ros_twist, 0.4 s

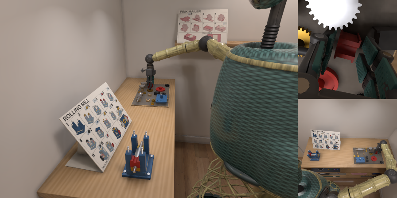R 886 -487 49, 0 0 -100, 26 -97 0, 43. Base. Camera 43 771 624, 51 -74 -44, -83 -56 -1

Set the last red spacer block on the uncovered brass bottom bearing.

twist: {linear: {x: -0.001, y: 0.002, z: -0.006}, angular: {x: 0.00, y: 0.00, z: -0.01}}
gripper: {position: 0.043}
cmd_vel: {linear: {x: 0.000, y: 0.000}, angular: {z: 0.000}}
